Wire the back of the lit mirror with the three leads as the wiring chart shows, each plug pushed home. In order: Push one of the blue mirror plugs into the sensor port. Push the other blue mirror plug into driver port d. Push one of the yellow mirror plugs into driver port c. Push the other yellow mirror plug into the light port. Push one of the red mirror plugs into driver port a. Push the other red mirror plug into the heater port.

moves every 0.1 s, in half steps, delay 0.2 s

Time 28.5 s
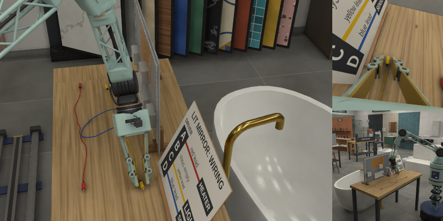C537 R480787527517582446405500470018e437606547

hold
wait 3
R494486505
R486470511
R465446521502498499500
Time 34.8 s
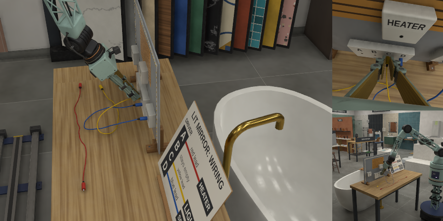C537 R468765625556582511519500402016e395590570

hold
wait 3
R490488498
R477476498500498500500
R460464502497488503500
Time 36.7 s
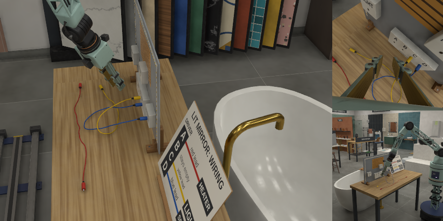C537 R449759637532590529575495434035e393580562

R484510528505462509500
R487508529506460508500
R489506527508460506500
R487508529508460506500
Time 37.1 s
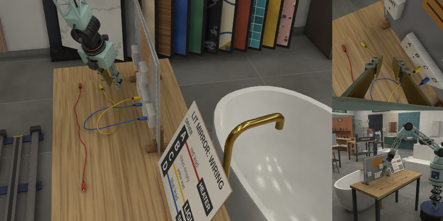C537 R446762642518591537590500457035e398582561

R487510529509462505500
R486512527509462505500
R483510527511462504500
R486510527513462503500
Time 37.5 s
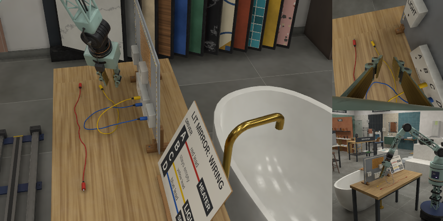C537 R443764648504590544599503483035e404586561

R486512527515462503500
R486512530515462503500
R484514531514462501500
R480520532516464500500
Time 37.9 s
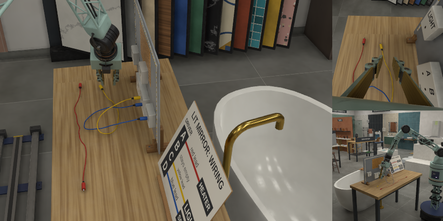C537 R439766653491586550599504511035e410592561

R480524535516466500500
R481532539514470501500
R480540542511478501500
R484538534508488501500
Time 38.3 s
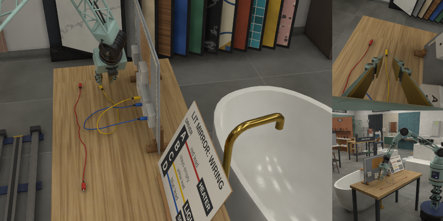C537 R435770660478582553593502536035e414600564

R488526523
R496512511
hold
hold
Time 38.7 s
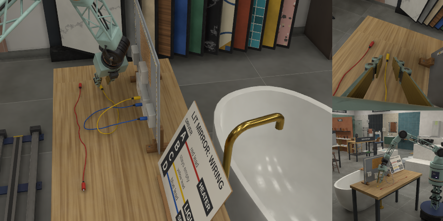C537 R432777667473580554590501544035e416610569

hold
R498510507
R493520514
R490530519
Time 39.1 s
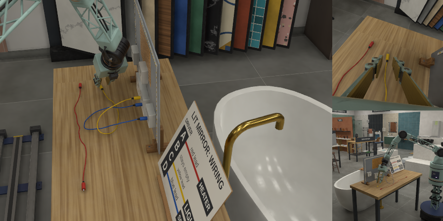C537 R432777667474579555590500543035e416611569

R491530520
R492526522
R492526519
R493520514
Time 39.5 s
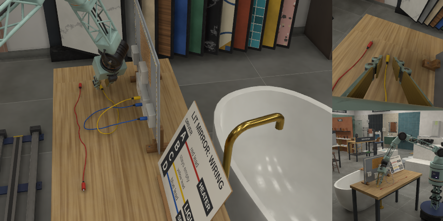C537 R430783671473579554590501543035e415616572

R496514511502502499500
hold
hold
hold
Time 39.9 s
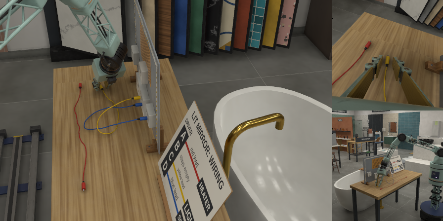C537 R428787674474579555590500543035e415620575

R500500500500500500464
hold
hold
hold
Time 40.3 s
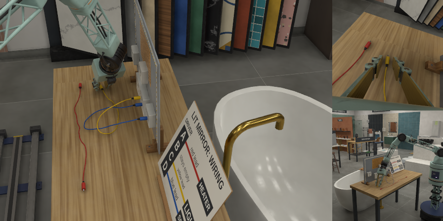C537 R428787674474579555590500543035e415620575

hold
hold
hold
hold
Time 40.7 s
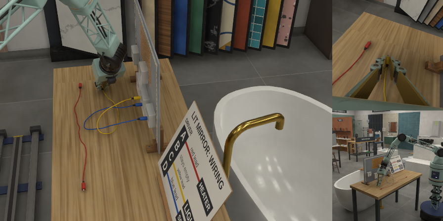C537 R428787674474579555590500543012e415620575

R502486493
R505470488500502500500
R510454484496514501500
R511452485491526502500
R510458487488534502500
R508464491487538500500
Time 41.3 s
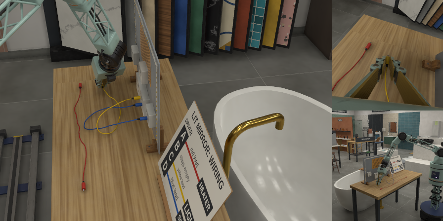C537 R430782672476579556592501539012e414615573

R507470496487540500500
R507474499489540499500
R507476502489540499500
R507476505490540498500
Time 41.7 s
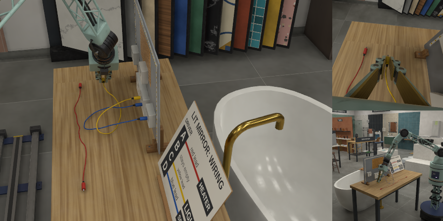C537 R432774670489583555599504513012e407603571

R509476508492540496500
R506478511493540495500
R507480512493542495500
R507480515495542494500
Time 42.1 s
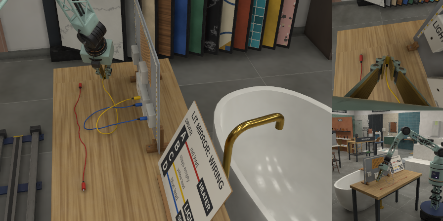C537 R433768670504586551599505485012e398596572

R509478514495542494500
R507480515496542493500
R507478515498542491500
R509476521501542492500
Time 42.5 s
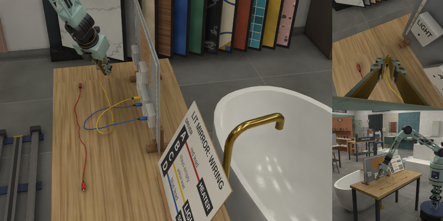C537 R435764673520587545590502457012e389593575

R509480514501542492500
R507480515501540492500
R507480515502540490500
R508478516502542490500
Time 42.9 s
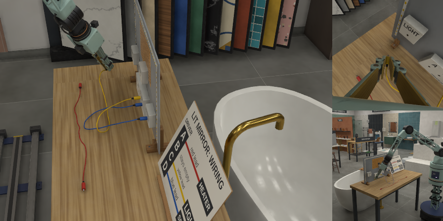C537 R436760675535586537574499432012e380593578

R511478517504542492500
R513478515505542491500
R520480515505540491500
R527482517505538491500
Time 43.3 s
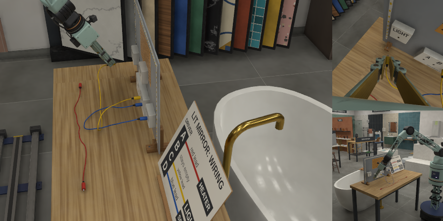C537 R438756678547584526551498414012e373595582

R538488518505534491500
R547490516504528492500
R544494513503516495500
R533496509
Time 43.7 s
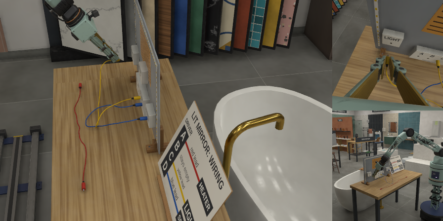C537 R444752681557581514526499403012e371602587

R518498503
hold
hold
hold
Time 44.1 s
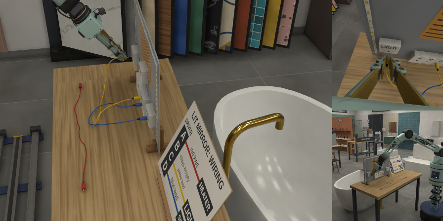C537 R451751683559580511519500402012e373606588

R508500504
R518500503
R520500502
R515500503
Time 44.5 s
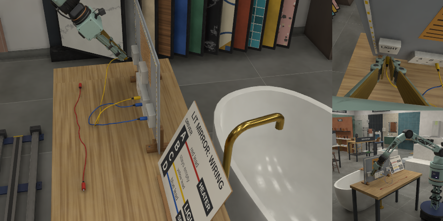C537 R451751683560579512519500402012e373606588

R514498504
R515500503
R514500501
R515500503
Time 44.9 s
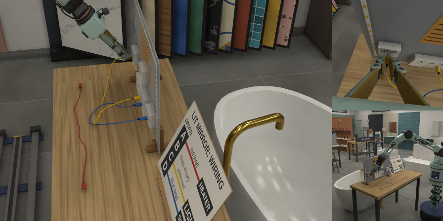C537 R455751684559580511519500402012e376608588

R518500503
R518500503
R518500503
R511500501
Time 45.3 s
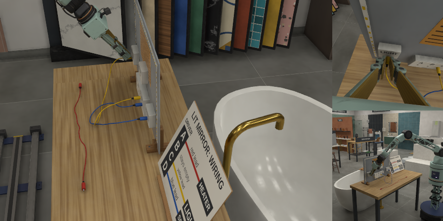C537 R456751684559580511519500402012e377608588

R503498500502500496500
R497498500
R496500498
hold
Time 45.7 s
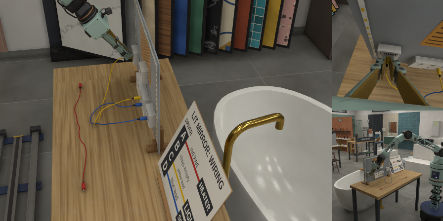C537 R457751684559580512519500402012e377608588

hold
R502500499
R504500499499502498523
hold
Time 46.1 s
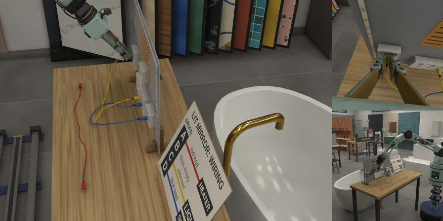C537 R457751684559579512519501402012e377608588

hold
hold
hold
hold
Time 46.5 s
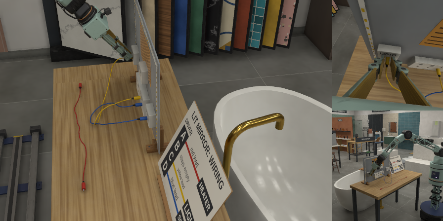C537 R457751684560579511519500402028e377609589

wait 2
R489490499
R475480495498498501500
R451466488498488504500
R435464484497478505500
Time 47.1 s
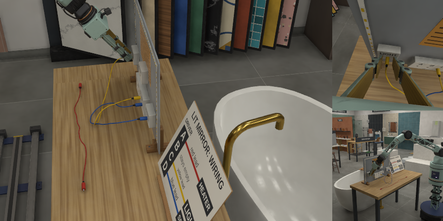C537 R457751684560579511519500402035e376608588

R432472481495472507500
R439486483492466509500
R450500484492464512500
R453502484493464511500
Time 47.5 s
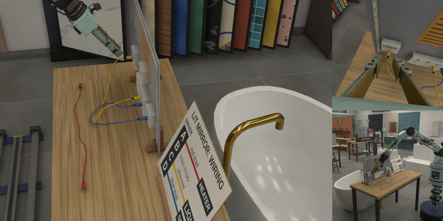C537 R444744681556580518532499405035e371595583

R455506486496464511500
R459512485496462511500
R460514483496462511500
R460516483498462510500
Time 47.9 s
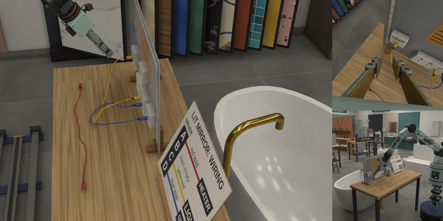C537 R434744678546584528556497417035e370586577

R462518485500462510500
R465518482500462510500
R464520481502460509500
R461524481502460506500
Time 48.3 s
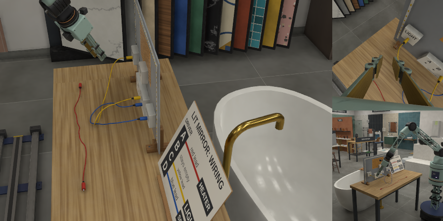C537 R426747675533586538576499435035e373582573

R462530479504462505500
R461534478505462506500
R464534478508462504500
R467538475508460501500
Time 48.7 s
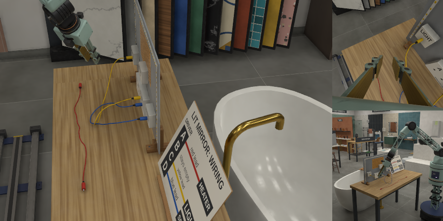C537 R419750672519587546591502458035e377580570

R467540478508460501500
R468544480508462501500
R468552483509462498500
R470560489510462497500
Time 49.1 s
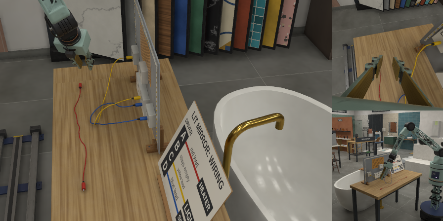C537 R412757668506585553599503485035e383583570

R473568502509470498500
R479570512506480501500
R486556517503490500500
R494534515503496500500
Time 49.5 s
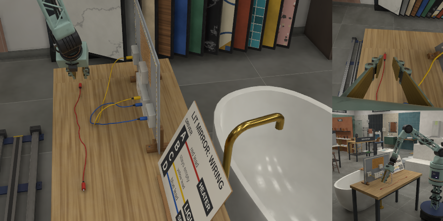C537 R405769666494581558600500509035e389592574

R499512508
hold
hold
hold
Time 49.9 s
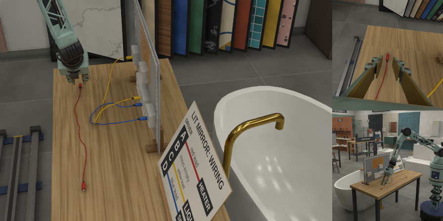C537 R403777669492580559599500514035e391600578

R498510507
R497520515
R497530521
R497532521500502500500
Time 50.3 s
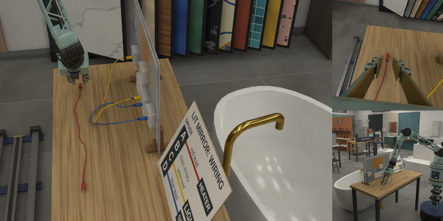C537 R403777669492580559599500514035e391601578

R495528522
R497526521
R498520517
R499514511
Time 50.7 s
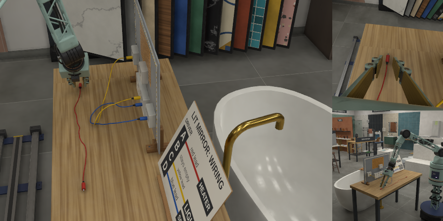C537 R403784674492580559599500514035e390607582

R499506506
hold
hold
R500500500500500500464
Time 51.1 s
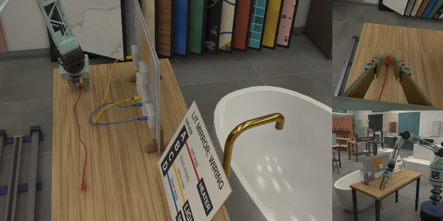C537 R402787676492580559599500514035e390611584

R500500500
hold
hold
hold
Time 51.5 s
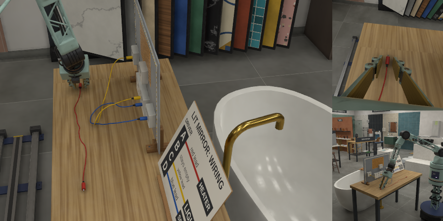C537 R402787676492580559599500514032e390611584

hold
hold
hold
R502486493
R502468483498502501500
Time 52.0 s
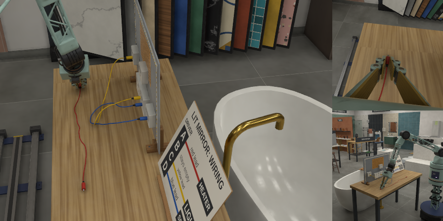C537 R402787676492580559599500513012e390611584

R502442467494508505500
R503428456488516507500
R505430452484526508500
R504442455481532508500
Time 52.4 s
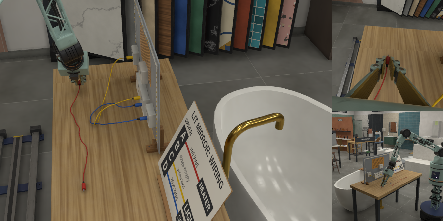C537 R403779672493581558600502509012e389604581

R507458458479534507500
R511464460480536504500
R519470461483536501500
R525476464483538498500
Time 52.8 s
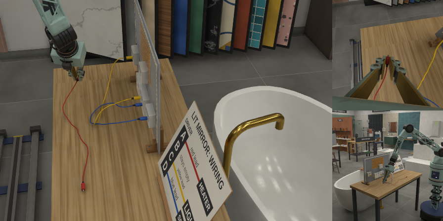C537 R405767663500587549599508486012e384589574

R531484469485538497500
R535490474488538495500
R536494481489534493500
R533496486494530492500
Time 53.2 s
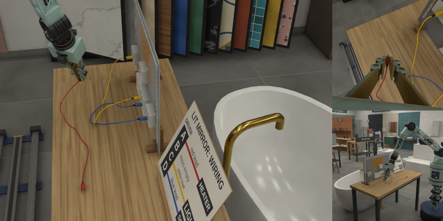C537 R410762655512591539591506460012e379582571

R533498493495528491500
R535502486497534490500
R544498490498538488500
R548500492500540487500
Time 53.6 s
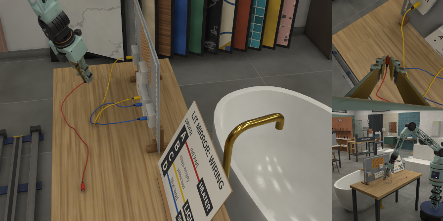C537 R417762652523592532581501441012e377581571

R548504489499538486500
R549504491503538485500
R552504491504540483500
R555506494506540485500
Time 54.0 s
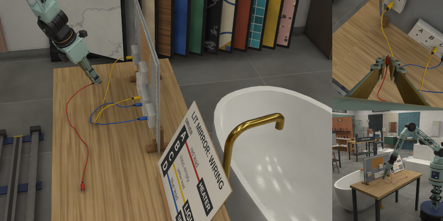C537 R427762649536590523561496421012e375584574

R556506493509538485500
R565506493510536484500
R571506496510534484500
R580508499508528488500
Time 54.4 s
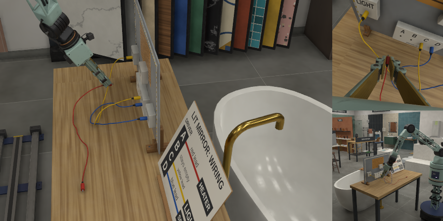C537 R438764647549586516537496407012e375589577

R581506501508520491500
R565504503505510493500
R539500507
R517498504502500496500
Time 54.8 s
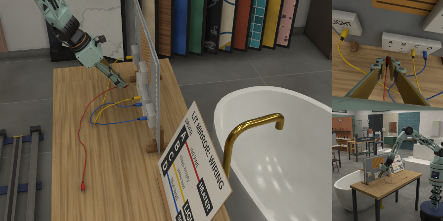C537 R454765647557582511519499402012e381596580

R506500501
hold
hold
R510500502
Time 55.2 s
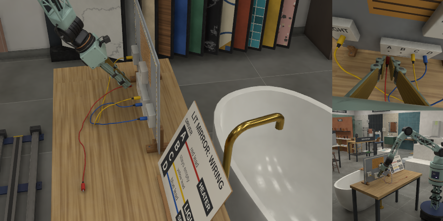C537 R457765648558580511519500402012e384597580

R519500505
R521500503
R515500503
R514498504
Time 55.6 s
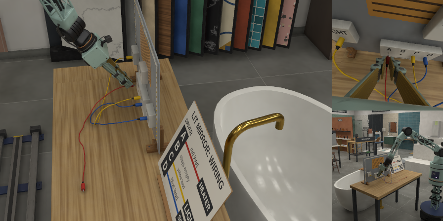C537 R460765648558581511519499402012e385598580

R514500504
R515500503
R517500504
R518500503
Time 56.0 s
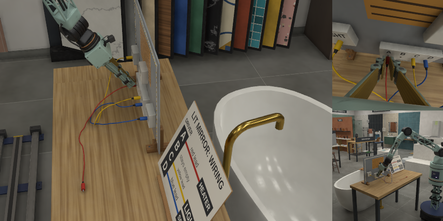C537 R462765649558581511519500402012e386599579

R519500505
hold
hold
R504500502
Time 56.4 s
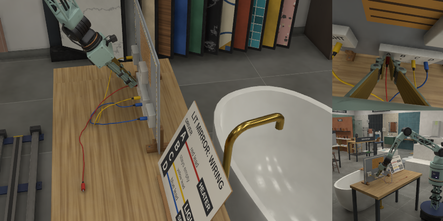C537 R464765649557581511519500402012e388599579

R497500500
R497500500
R499500498500500500500
hold
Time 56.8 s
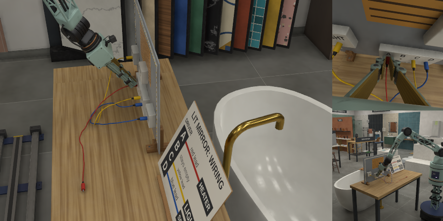C537 R464765649559580512519500402012e387599579

R499500498
hold
R500500500
R503500500
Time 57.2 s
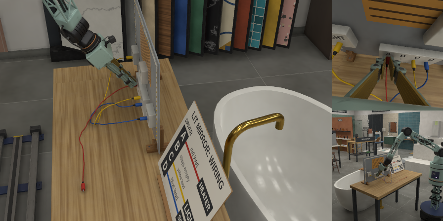C537 R464765649559580512519500402012e387599579

R503500500502500499523
hold
R503500500498500501500
hold
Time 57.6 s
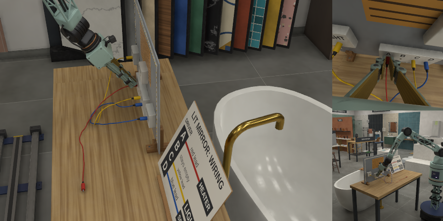C537 R464765649559580512519500402012e387599579

R500500500
hold
hold
hold
R490490498
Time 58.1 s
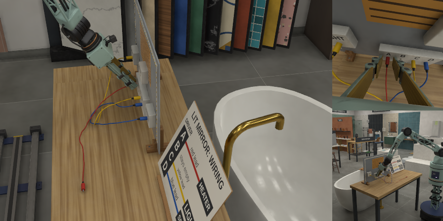C537 R464765649558580511519500402035e387599579

R477478491
R456462469498506501500
R442458449498512501500
R437464427496520501500
R442478411494530502489
